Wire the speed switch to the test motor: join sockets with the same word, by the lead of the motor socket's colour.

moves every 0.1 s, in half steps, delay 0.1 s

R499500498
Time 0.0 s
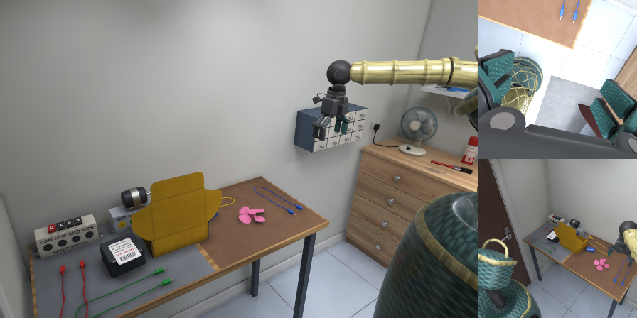C524 R589598525501600500582500558112e703535486

B502500504
B508500513
B516500527
R491502505 B523501540
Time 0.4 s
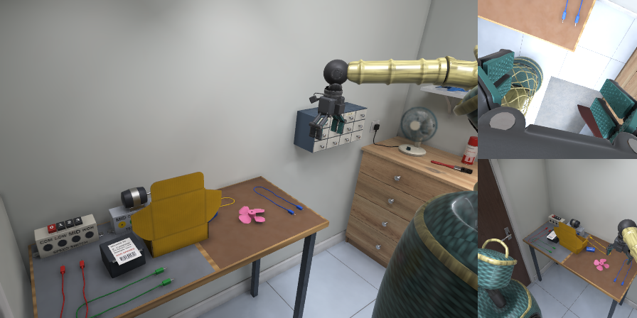C524 R584598526500600500580500560112e699535489

B529501552
R493500499 B535502559
B540502567
R493502499 B542503572
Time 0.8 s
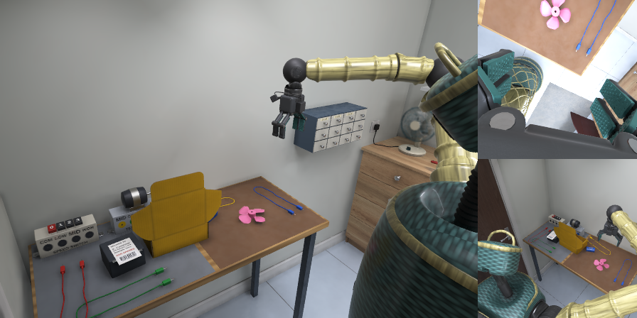C524 R545598528500600500569500572112e669535508

R495502498 B544503576
B544503573
B543503572
B540503567
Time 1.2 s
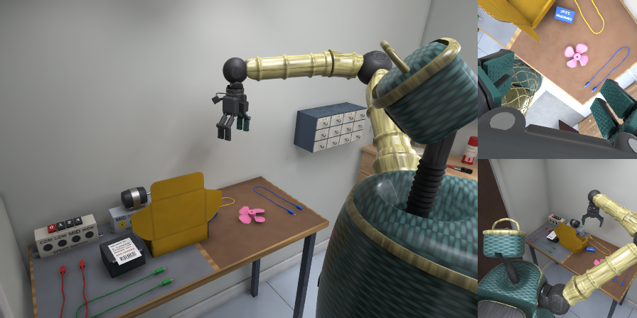C524 R487598518501600500549500587112e606535531

B535502559
B529502548
R508494498 B523501539
B515501524
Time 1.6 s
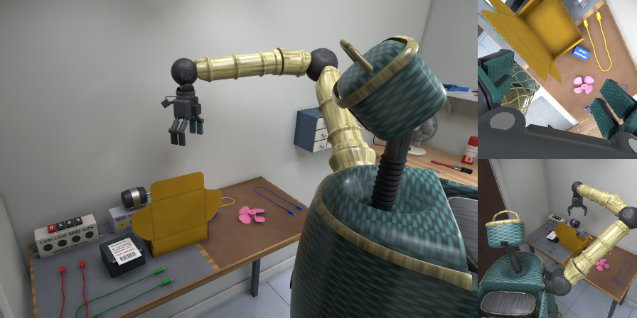C524 R456599506501600500536500593112e575535536

R506498499 B507501512
R510498502
hold
hold
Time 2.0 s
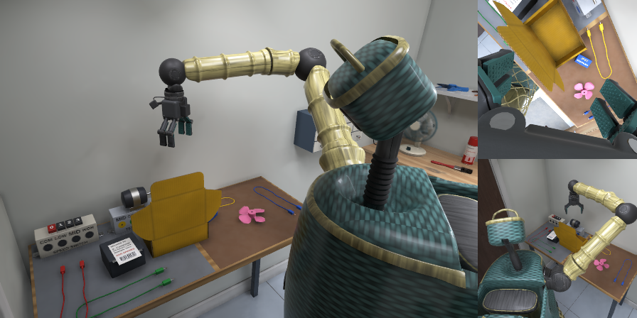C524 R450598504501600500533500594112e565535537

hold
hold
R501498497
hold
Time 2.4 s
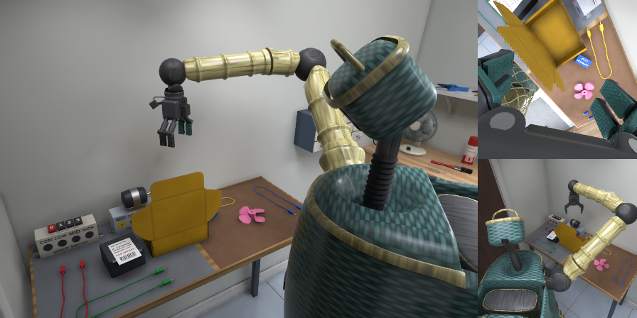C524 R450598504501600500533500594112e565535537

hold
hold
R484518499500506500460
R465540498500512500460
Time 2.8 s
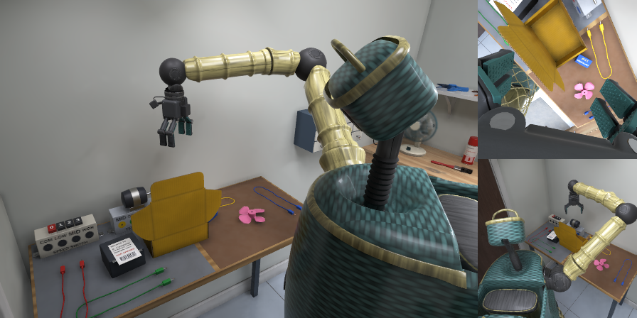C524 R449600504501600500535500594111e564535537

R445562499500518500460
R434574498500524500460e434508489
R432578499501528502460e428512487
R434580498501530502473e427512486
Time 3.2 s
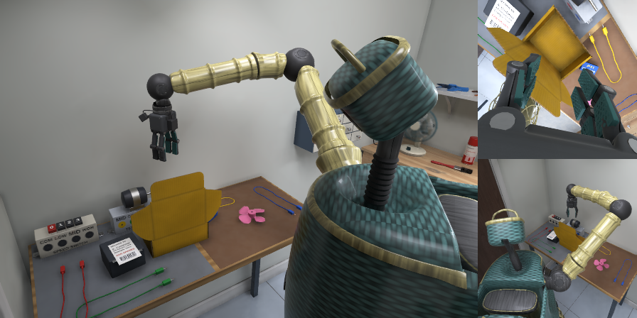C524 R438613503501600500547499588047e554535535

R436582497499532503500
R439586495499532503500
R446590496501532502500e434520485
R451594496501532502500e435526486
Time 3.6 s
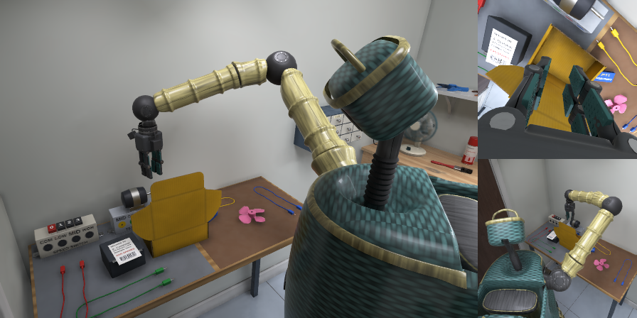C524 R425631503501600500567500574030e538538531

R459598494501530502500e439526486
R465600493501530502500e442528487
R472600490499524503500e445532490
R479600490499518503500e451534492
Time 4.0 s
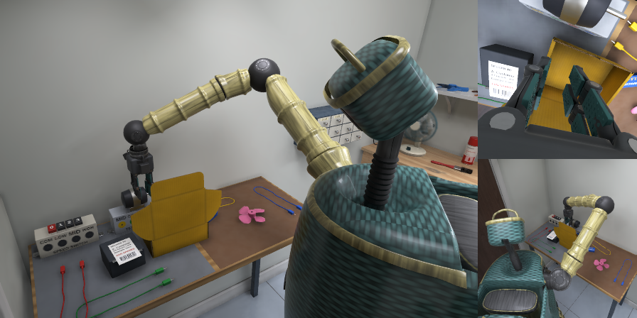C524 R416652502501600500582499558030e524544527

R486592491501510502500e459534494
R492576493e468532499
R496558493
R497540495
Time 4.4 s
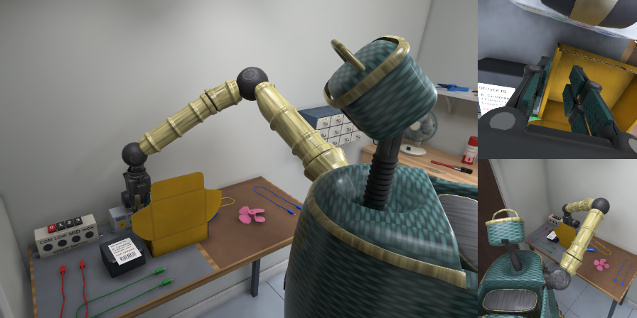C524 R413671500500600500585500553030e514551526

R501520497
hold
hold
hold
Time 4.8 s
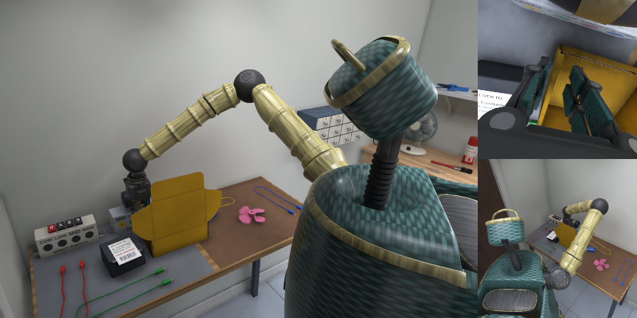C524 R413675499500600500585500553030e512553526

hold
R498514496
R496530497500502500500
R496538497
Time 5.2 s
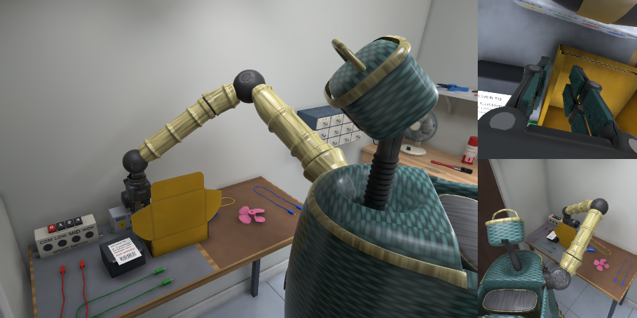C524 R413678499500600500585500552030e510554525

R497536499e488520504
R499526498
R502516499
hold
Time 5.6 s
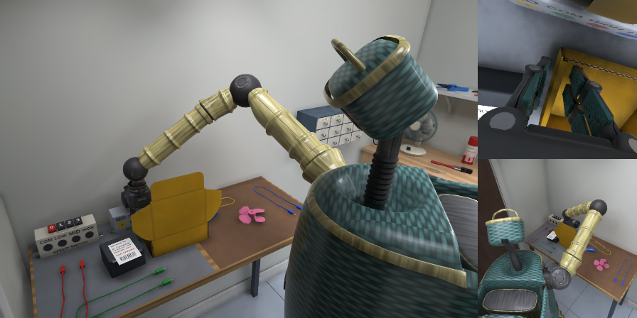C524 R413684499500600500585500552030e508558525

hold
R499498498500500500479
hold
hold
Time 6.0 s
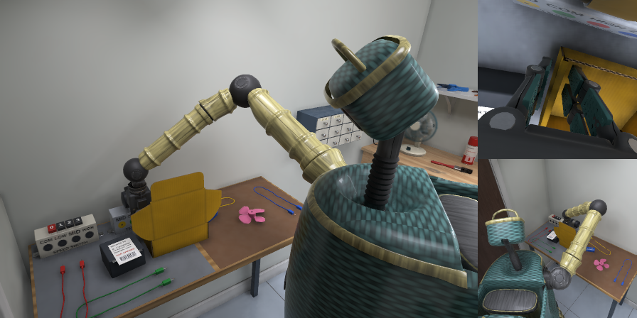C524 R413684499500600500585500552018e508558525

hold
R501500497
R507500492500496500500
R512500485500492500500
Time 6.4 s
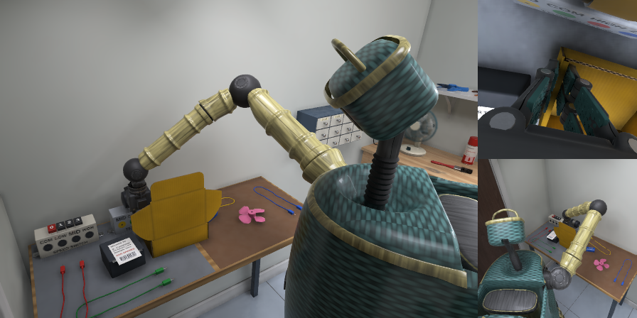C524 R413684498500600500585500553010e508557525

R519500477500486500500
R525500469500482500500
R530500467500480500500e512494505
R535500464500480500500e515494508
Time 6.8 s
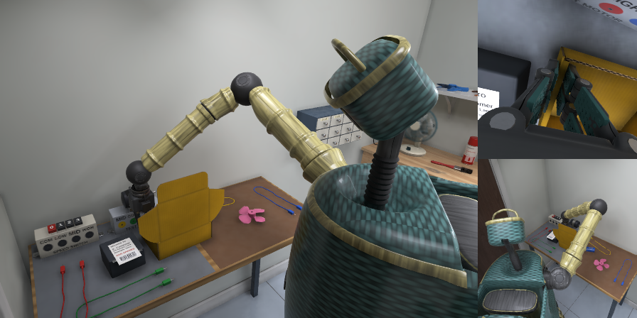C524 R417684494500600500579500562010e509556525

R538500465500478500500
R541500466499476498500
R542500467499476498500
R539500471499478498500e515494508
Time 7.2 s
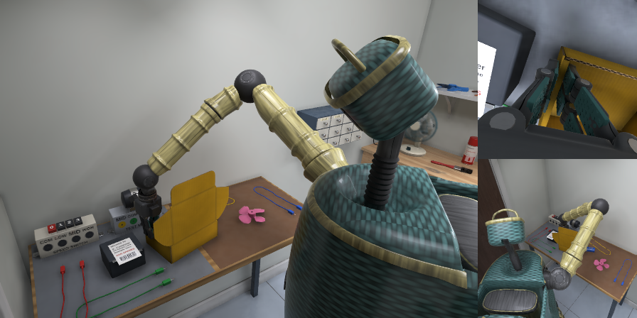C524 R427684485500600500565500576010e513553526

R536500475499480498500e516496510
R532500479500482500500e513496507
R528500481500486500500e512496505
R521500485499490498500
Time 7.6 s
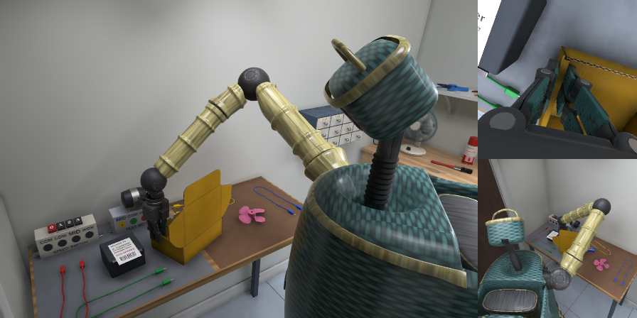C524 R434684481499600500554500584010e516551528

R512498492
hold
R500500500
R500500500500500500500
hold
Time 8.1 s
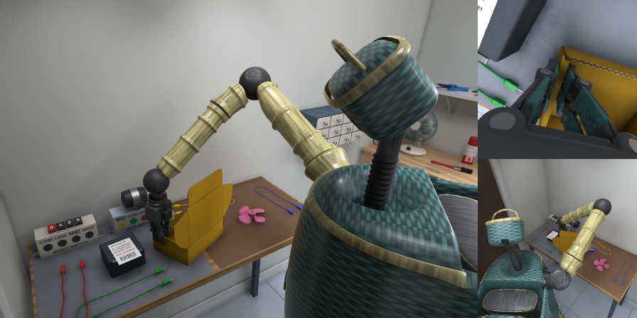C524 R436684480500600500553500585010e517551528

R500498500500500500524
hold
hold
R499500498
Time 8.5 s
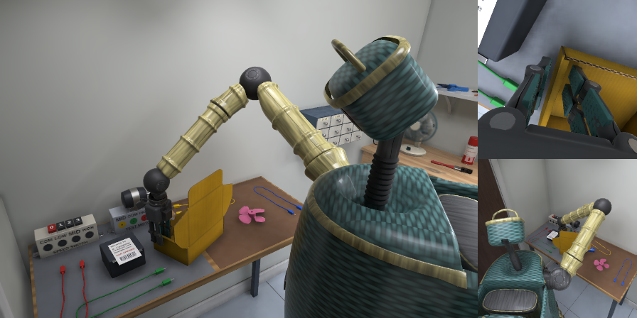C524 R436684480500600500553500585034e517551528

R499496498
R499476498
R499452498
R485434492500504500500e518476495
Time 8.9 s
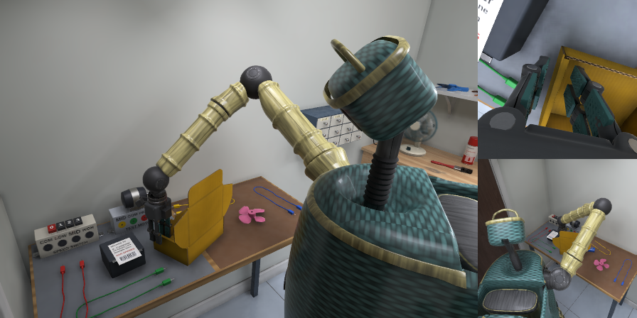C524 R435679480500600500553500585034e519549528

R465432484501508502500e501478484
R437454474503512501500e467484465
R416484464503518501500e436496450
R407502458502520504500e423506443
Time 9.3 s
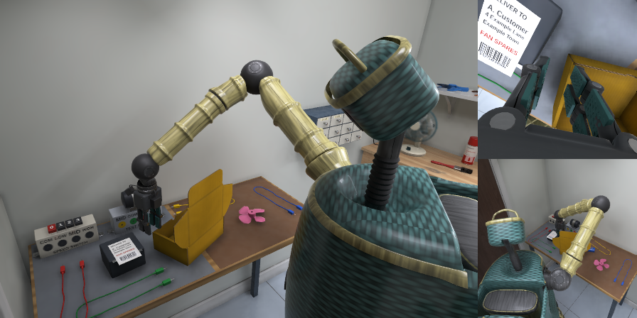C524 R423670475499600501560500580034e513546521

R405504459503520505500e424510440
R408504462503522505500e426512439
R408504462505524504500e430514437
R406506461505524504500e430518435
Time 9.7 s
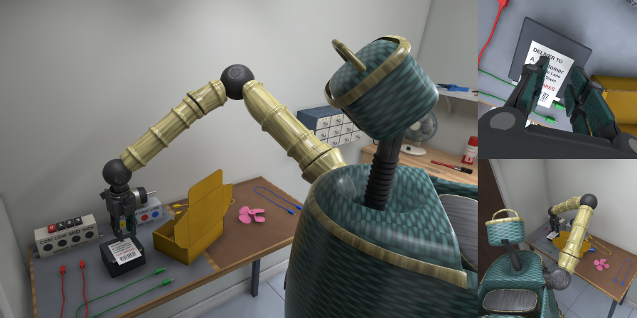C524 R406670467497600504571500570034e501547511

R406508461505522504500e432524434
R411520462505520504500
R419532465503518505500
R429540471503516505500
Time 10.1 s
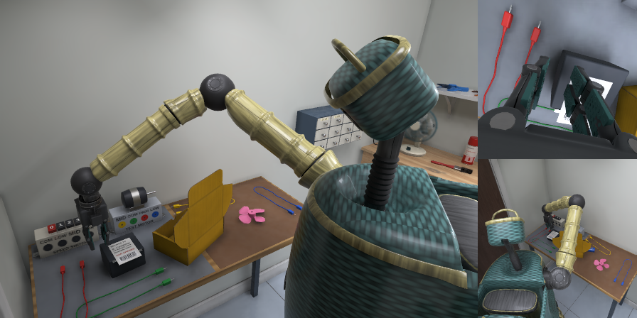C524 R384675458496600507582499557034e482555493

R444540479502514504500
R461534486504510503500e468536472
R473524491502506504500e479526481
R487512496e489510488
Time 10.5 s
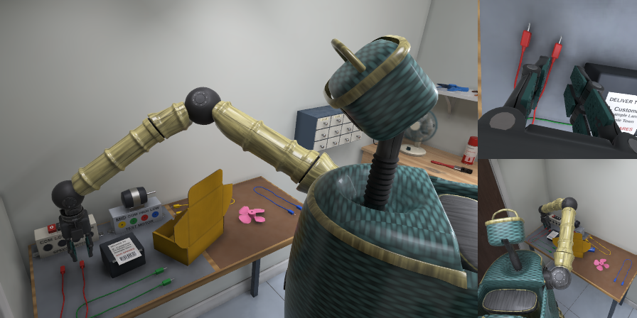C524 R374682454495599509587500550034e474563485

Re496504497
hold
hold
R500500500
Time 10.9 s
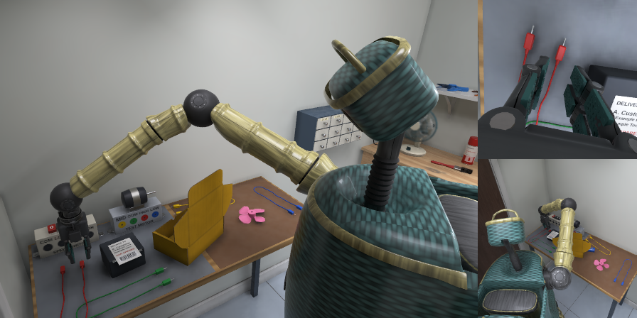C524 R374682454494599509587500550034e474563485

hold
R498512501500502500490
R496536506502504499500
R496556506502506499500
R496566502e482540496
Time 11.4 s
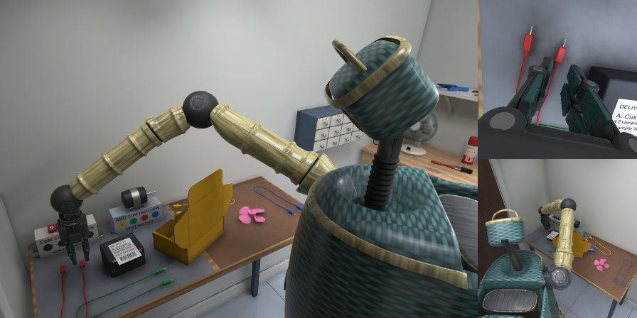C524 R373686455495599510587500549024e473565484

R498556501500502500500e484538499
R501540502e490524498
R500522500e495512498
Re498506501
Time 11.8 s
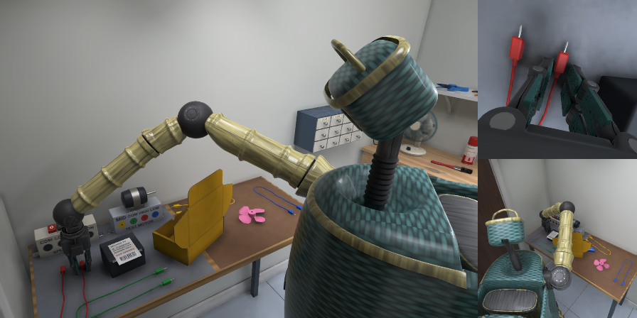C524 R373698455495599510588499547024e470573483

hold
hold
R500506500501500502490
R499506498501500502490
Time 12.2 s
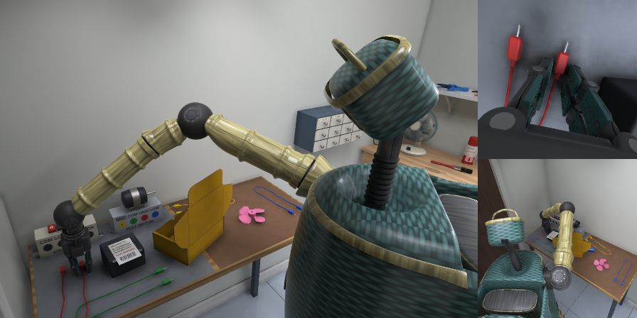C524 R373698455495599510588499547023e469573484

R499506498500500500490
R499504498500502500486
hold
hold
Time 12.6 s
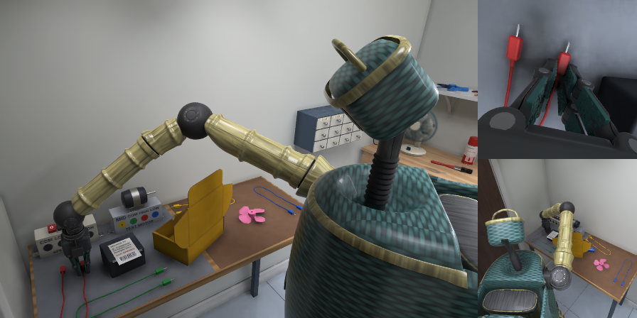C524 R373698455495599510589499546013e469573483

hold
hold
R500478504501498502500
R504450512
R506418521500494500500e530452523
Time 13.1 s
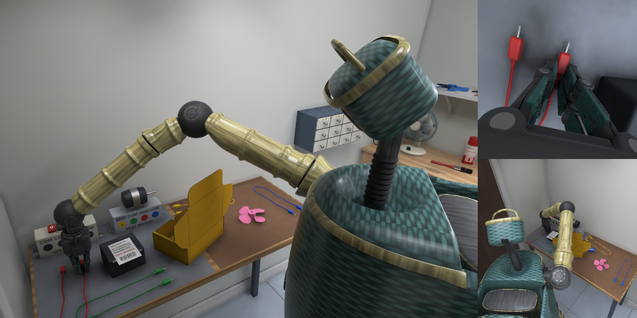C524 R373696456495599511588500547013e470572483

R510404529500492500500e537450533
R513406543501490502500e544448538
R516422557501490502500e544456542
R515476569500492500500e532488544
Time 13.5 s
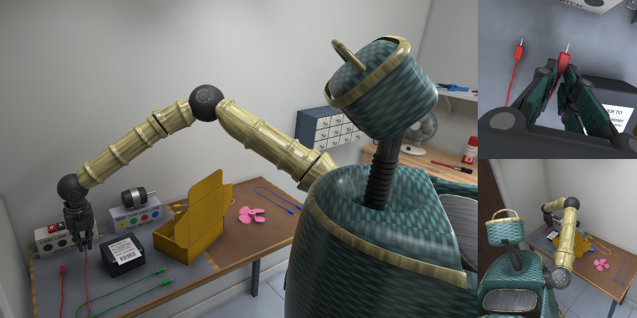C524 R376675465492599511585501553013e480558492

R510530571502494499500e514520540
R502568548e494540523
R496574522e483542506
R497562504
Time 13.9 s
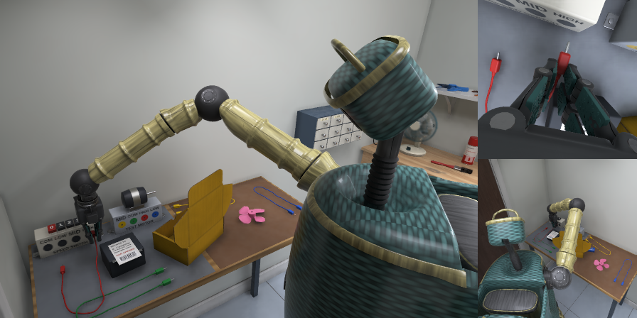C524 R377685476493599511583500555013e480565498

R499542498
R499520498
R500508500
hold
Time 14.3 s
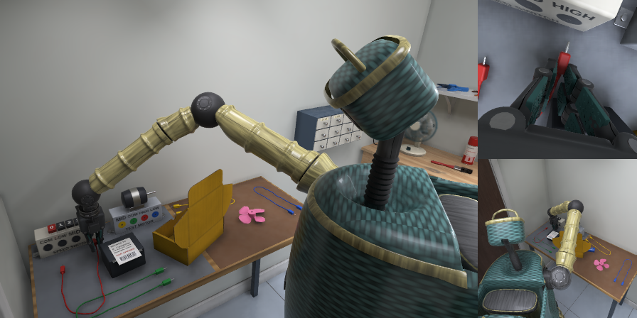C524 R376691476493599511583500555013e478568497

hold
hold
hold
R491496505
R481494507
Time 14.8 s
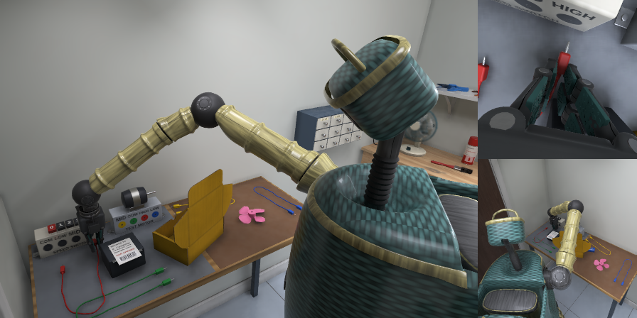C524 R376691477493599511583500555013e478568497

R482494509
R487498509
R491496509
R493498508
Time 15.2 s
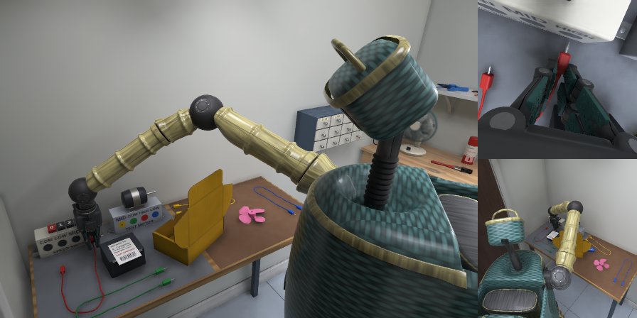C524 R373690478493599511583500555013e477570497

R495500507
R495500507
R494498510
R493498513
